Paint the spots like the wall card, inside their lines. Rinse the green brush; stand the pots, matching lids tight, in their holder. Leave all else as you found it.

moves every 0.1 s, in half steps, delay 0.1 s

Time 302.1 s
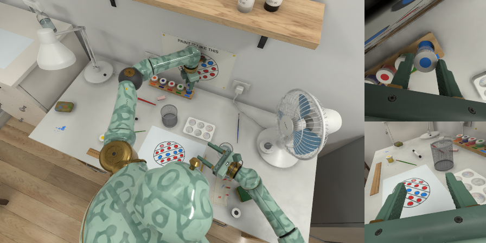C562 R525705325422517560561500580064e598688226 L514718420500600500539500408037e453657380

hold
hold
hold
hold
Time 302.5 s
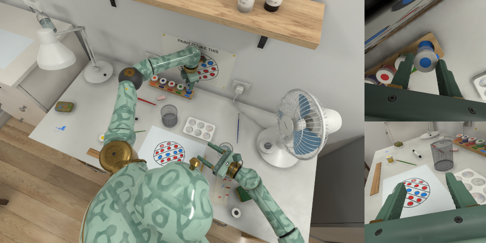C562 R525705325422517560561500580064e598688226 L514718420500600500539500408037e453657380

hold
hold
hold
hold
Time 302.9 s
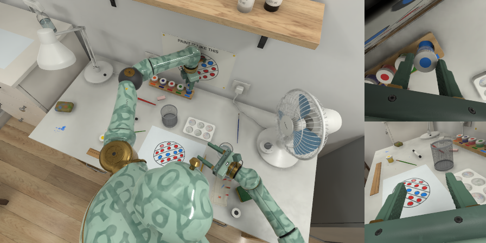C562 R525705325422517560561500580064e598688226 L514718420500600500539500408037e453657380

hold
hold
hold
hold
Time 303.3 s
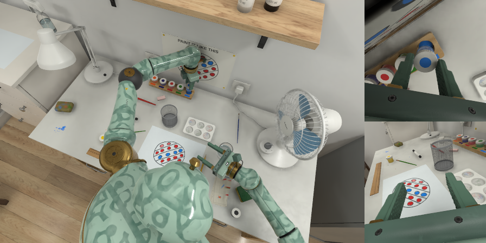C562 R525705325422517560561500580064e598688226 L514718420500600500539500408037e453657380

hold
hold
hold
hold
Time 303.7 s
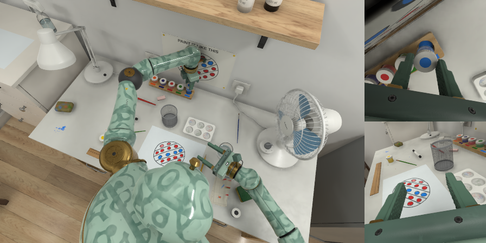C562 R525705325422517560561500580064e598688226 L514718420500600500539500408037e453657380

hold
hold
hold
hold
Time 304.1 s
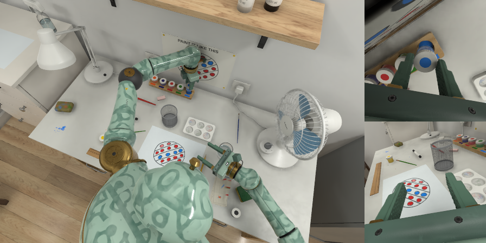C562 R525705325422517560561500580064e598688226 L514718420500600500539500408037e453657380

hold
hold
hold
hold
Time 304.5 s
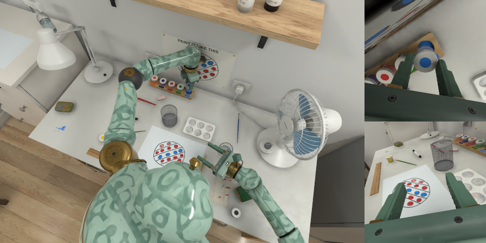C562 R525705325422517560561500580064e598688226 L514718420500600500539500408037e453657380

hold
hold
hold
hold
